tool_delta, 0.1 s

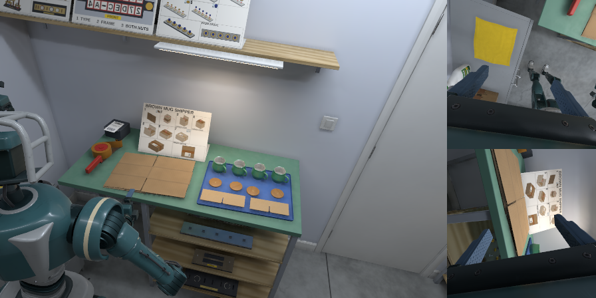R -323 1017 917, 0 19 98, -5 -98 19, 110. L -849 690 1004, 0 100 0, 99 0 -11, 110. Base. Camera 1104, 6 59 81, 100 -10 0

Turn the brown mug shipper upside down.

R483486488505492506500 L500500500 B500500500
